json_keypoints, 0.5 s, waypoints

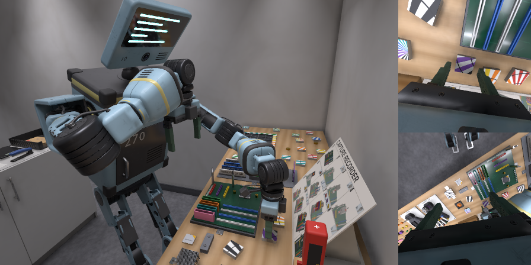R 362 -45 347, 0 0 -100, 0 100 0, 110. L 600 75 44, 1 0 -100, -26 96 0, 62. Base. Camera 809 -515 602, -60 73 -34, 78 62 -6
{"right": {"points": [361.8, -45.2, 466.6, 362.3, -109.8, 346.4, 362.5, 20.2, 346.8]}, "left": {"points": [599.6, 74.9, 164.0, 589.5, 114.3, 43.9, 610.9, 35.4, 44.1]}, "base": [0.0, 0.0, 0.000]}

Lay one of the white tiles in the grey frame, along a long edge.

{"right": {"points": [361.9, -45.4, 466.6, 362.3, -110.0, 346.4, 362.6, 20.0, 346.8]}, "left": {"points": [599.2, 75.9, 141.3, 588.9, 115.0, 21.2, 610.8, 36.2, 21.5]}}
